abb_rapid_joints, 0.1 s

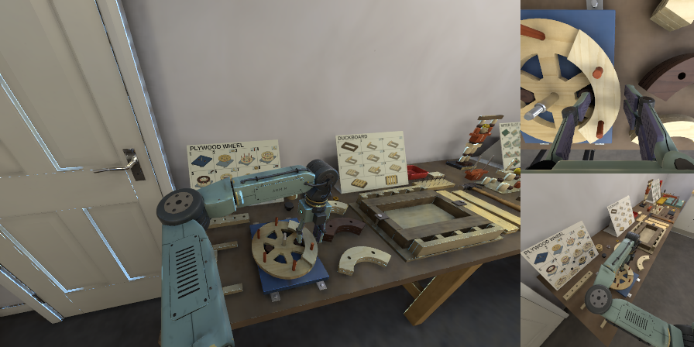R joints -19 99 82 106 -101 -95 92, 617 -272 49, -1 0 -100, -1 -100 0, 55. Torso joints 578. Base. Camera 245 -19 534, 85 -19 -49, -21 -98 0
MoveAbsJ [-19.2,99.0,82.2,106.3,-101.4,-95.1,92.2], vmax, fine, tool0;
g_MoveTo 55.2;
Set_torso [578.2];
Set_base [0.0,0.0,0.0];

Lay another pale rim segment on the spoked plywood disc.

MoveAbsJ [-18.6,102.1,80.7,104.8,-104.6,-95.8,86.9], vmax, fine, tool0;
Set_base [-0.2,0.1,0.0];
